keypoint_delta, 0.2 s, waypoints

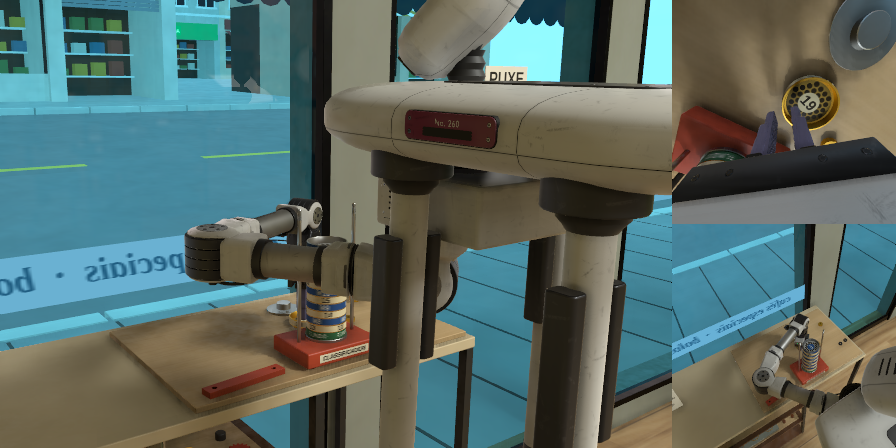R -66 529 1509, 0 100 0, 16 0 99, 21. Base. Camera 583, 0 21 98, 100 -1 0

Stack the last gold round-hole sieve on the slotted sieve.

R500517500
